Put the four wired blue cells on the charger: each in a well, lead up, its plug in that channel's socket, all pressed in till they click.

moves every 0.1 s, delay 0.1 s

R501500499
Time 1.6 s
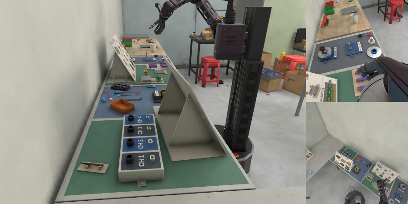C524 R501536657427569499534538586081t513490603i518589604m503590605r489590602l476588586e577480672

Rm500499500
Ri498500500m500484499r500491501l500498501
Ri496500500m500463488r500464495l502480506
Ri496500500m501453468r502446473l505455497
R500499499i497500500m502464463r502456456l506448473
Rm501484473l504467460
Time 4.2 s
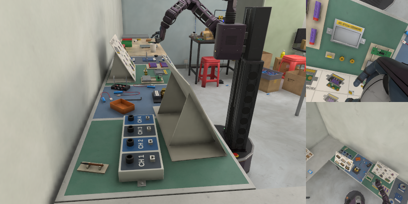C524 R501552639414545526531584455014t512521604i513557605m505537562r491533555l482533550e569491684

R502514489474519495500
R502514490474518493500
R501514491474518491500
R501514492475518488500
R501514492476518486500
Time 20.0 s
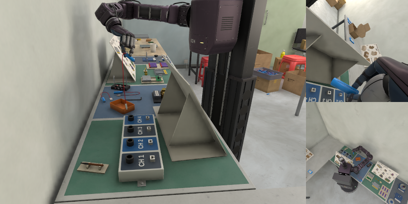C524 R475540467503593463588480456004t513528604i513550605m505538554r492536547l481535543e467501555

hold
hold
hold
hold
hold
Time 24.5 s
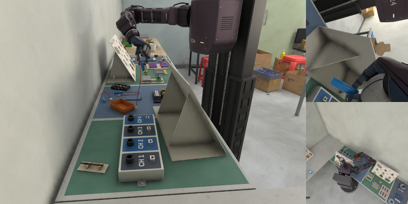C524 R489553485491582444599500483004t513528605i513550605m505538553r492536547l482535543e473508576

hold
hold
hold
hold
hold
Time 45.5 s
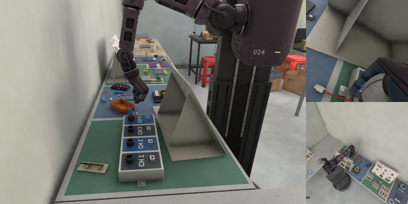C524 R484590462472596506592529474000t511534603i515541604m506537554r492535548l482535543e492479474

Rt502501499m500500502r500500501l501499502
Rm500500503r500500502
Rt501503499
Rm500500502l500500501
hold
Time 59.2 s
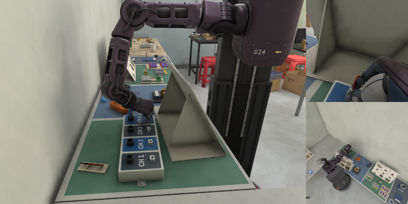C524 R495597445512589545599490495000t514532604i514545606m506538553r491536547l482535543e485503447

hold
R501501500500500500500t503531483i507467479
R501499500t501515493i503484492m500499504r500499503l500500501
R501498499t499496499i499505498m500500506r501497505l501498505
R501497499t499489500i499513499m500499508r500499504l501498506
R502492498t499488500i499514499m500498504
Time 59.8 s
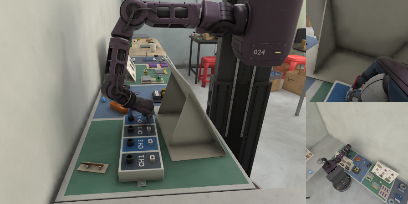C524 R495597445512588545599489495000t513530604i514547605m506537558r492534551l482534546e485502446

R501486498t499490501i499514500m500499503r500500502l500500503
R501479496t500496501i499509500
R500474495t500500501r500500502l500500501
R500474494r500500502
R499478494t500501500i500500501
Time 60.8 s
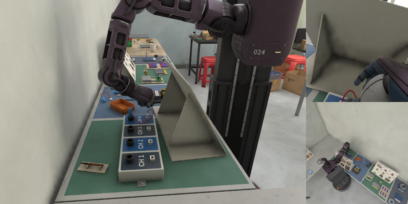C524 R494584442512589545599489495015t512520605i512559605m506536562r492534555l482533550e488490441

hold
hold
R501500501
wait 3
R500485499
R500473499
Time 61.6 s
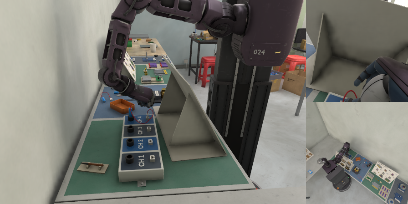C524 R494583443512589545599489495015t512520605i512559605m506536562r492534555l482533550e488489441

R500476499
R501489500
hold
hold
hold
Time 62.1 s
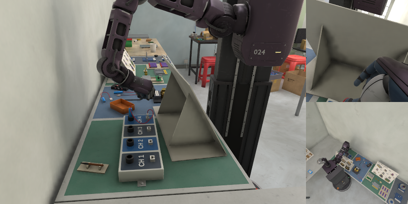C524 R494576442512589545599489495015t512520605i512559605m506536562r492534555l482533550e490483441

B498500497
B491501487
B482502473
B472503459
B463504446
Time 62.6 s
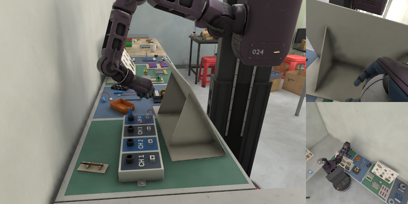C524 R493576452514588545599489490015t512520605i512559605m506536562r492534555l482533550e489483456

B457506436
B453507429
B450508425
B449508425
B451507427
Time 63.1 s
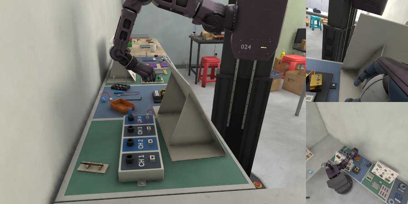C524 R499576504525589539593489466015t512520605i512559605m506536562r492534555l482533550e496483509

B455506432
B460506440
B467505451
R500500497 B475503463
B485501478
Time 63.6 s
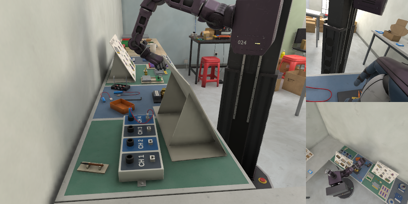C524 R515576547532589533583489446015t512520605i512559605m506536562r492534555l482533550e511483549

hold
hold
hold
hold
hold
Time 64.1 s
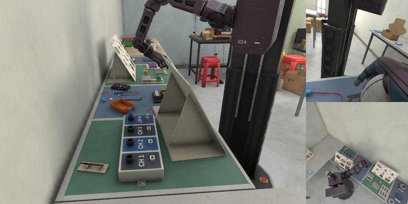C524 R516576551533588532582489444015t512520605i512559605m506536562r492534555l482533550e512483552

R506495507498495499500
R510493513496489498500
R517498519493482497500
R523509522492477497500
R529521525491474498500
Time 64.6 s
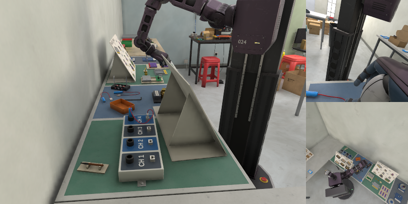C524 R521575557530590532590484460015t512520605i512559605m506536562r492534555l482533550e513482553

R532531525491475501500
R533537520494481505500
R533539515497487509500
R528535509501495511500
R522530505502500511500
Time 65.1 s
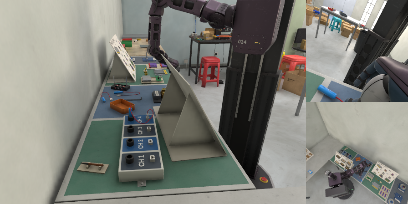C524 R536592567514594530599488493015t512520605i512559605m506536562r492534555l482533550e511490555

R515524504503503509500
R510519505503503507500
R505511503502502504500
hold
hold
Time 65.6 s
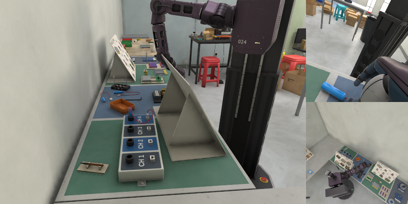C524 R541602570503594534599500490015t512520605i512559605m506536562r492534555l482533550e511496557

hold
hold
R501507507
R501514514500501500500
R501519513
R501518506
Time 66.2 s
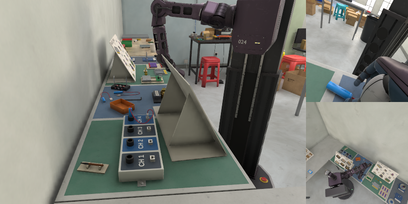C524 R541607574504594534599500489015t512520605i512559605m506536562r492534555l482533550e512501560

R501512501
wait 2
R500501500
Ri500499500
Rt499505500i500495500
hold
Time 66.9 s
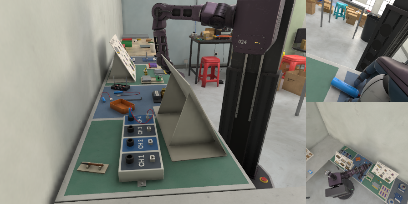C524 R541610574504594534599500489014t513521605i512559605m506536562r492534555l482533550e512504562

Rt500505500i501494500
Rt500506500i501494500
Rt499507499i500495500
Rt499507499i500494500
Rt499507499i501494500
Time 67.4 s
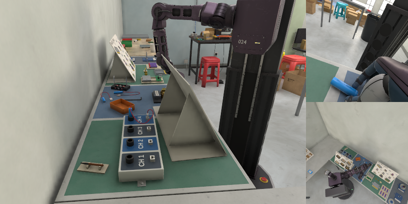C524 R541609574503594534599501489006t514525605i513551606m506536562r492534555l482533550e512503562

Rt499505499i501496499
Rt500512496i502490496m500501499r500500499l500500498
Rt501519493i503484492m500500497r500500498
R501494499t501520492i503483492l501500498
R502480499t501520493m500500497r500500498l501500498
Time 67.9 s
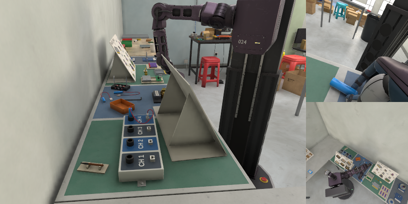C524 R541610574503594534599500489003t514526605i514548605m506536560r492534554l482533549e512503562

R500463496t501517494i501486494m500500497r500500498
R497449492t503511497i499490497r500500498l500500498
R489445484500499501500t504510497i499492497m500500497r500500498l500500498
R479450476t505512497i501490497r500500498
R470459470498496506500t503514496i502487495m500500497r500500498l500501498
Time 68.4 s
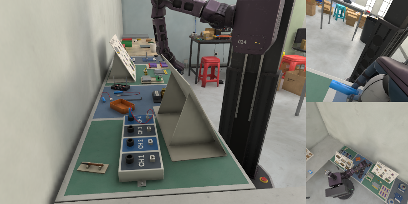C524 R537587569502594534599501490003t513527605i513549605m506537556r492534550l482533546e513480550

R464468468495491514500t503516495i503486494r500500498
R462476469491487521500t502517494i503484493m500501498r500501498l500501498
R463482472487486525500t502515495i503486495
R464486475484486525500t502517494i502484494r500501499l500501499
R462487475481487524500t502519493i502483493r500501499
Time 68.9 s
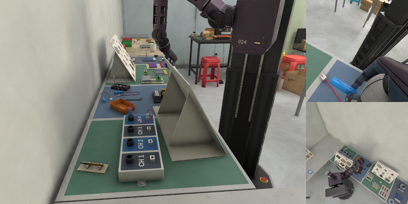C524 R519576555470594518595530505003t514527605i515549605m506537553r492535548l482534543e522462544

R458487474478489521500t502516495i501485494
R453487472475492518500t502511497i501490497
R450487472473497513500t502513496i502489496r499501499
R449487472473502508500t501511496i501490496
R449487471473507503500t501513496i502488495
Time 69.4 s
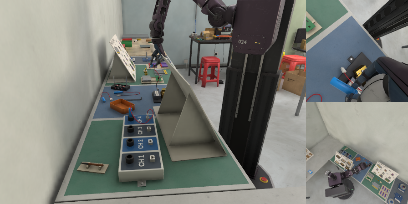C524 R496569541443579477581558497004t515527605i514549606m506538553r491536547l482535543e532466569

R449486470474513499500t501514495i502486494
R451487471475518496500t501516495i502485494
R454487472477522494500t501518493i502483493
R458488475480525492500t502519493i503483493
R462489477482527491500
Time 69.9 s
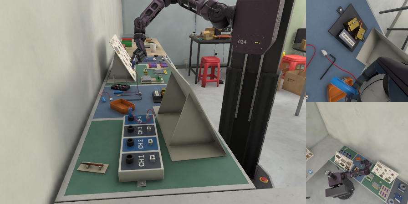C524 R471562527438569463576544452003t515527605i513548605m506538553r491536547l482535543e527484577

R465489478484528491500
R467490479487529491500
R469491481489530491500
R471491482490530491500
R474491484491529492500
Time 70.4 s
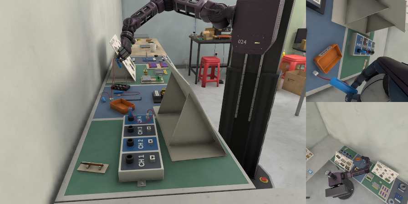C524 R452557516434573480544515411003t515527604i515549605m506538553r491536547l482535543e521490573

R475491485492528492500
R476492486493528493500
R477492486495528493500
R480493487496526494500
R484494487497522494500
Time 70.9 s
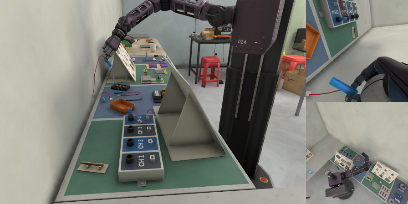C524 R440553511440580501499501400003t515527604i515549605m506538553r491536547l482535543e516486562

R490496491498515496500
R496498495
R500499498t502516495i501484494
Rt502510497i500490496
Rt502508498i500491497
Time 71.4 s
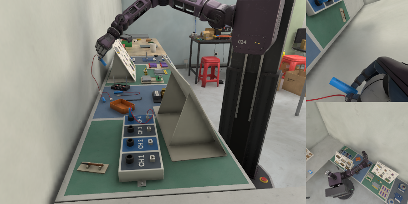C524 R437552509444582508486500401003t515527605i514549605m506538553r491536547l482535543e514483556

Ri501492497
Rt500509497 B500500501
Rr500500501 B501498507
B503494520
B505490535
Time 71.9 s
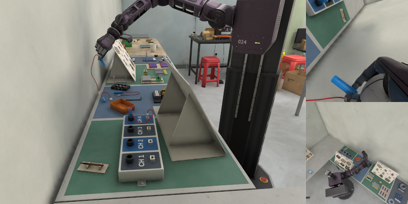C524 R437552506443582507488500401004t516527605i513549605m506538553r491536547l482535543e512483554

B507486548
B509483559
B510480568
B511479573
B511479576
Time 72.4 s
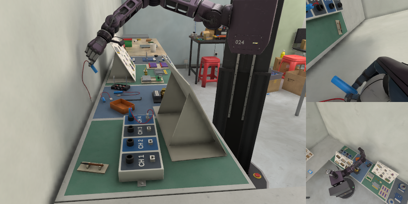C524 R434553469443582495508500400004t516527605i513549605m506538553r491536548l482535543e497483529

Rt499509498 B511479575
B511480571
B510482564
B508485554
B506488542
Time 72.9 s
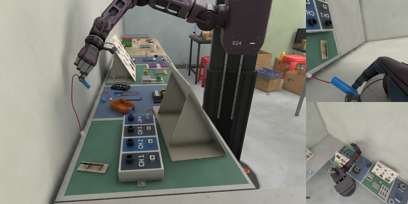C524 R440553423446582481533500406004t515526605i513549605m506538553r491536548l482535543e487483499

B504491529
B502496514
hold
hold
hold
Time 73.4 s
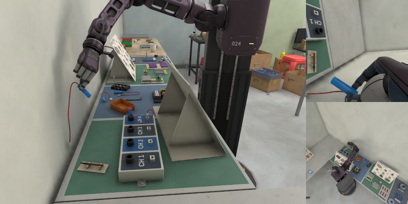C524 R445553411448582477539500408004t515526605i513549605m506538553r491536548l482535543e486483492

hold
hold
hold
hold
hold
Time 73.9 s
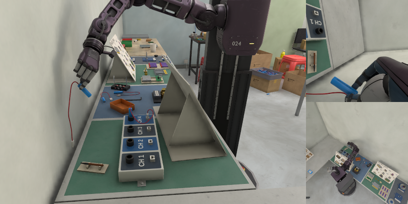C524 R445553411448582477539500408004t515526605i513549605m506538553r491536548l482535543e486483492

hold
hold
hold
hold
hold
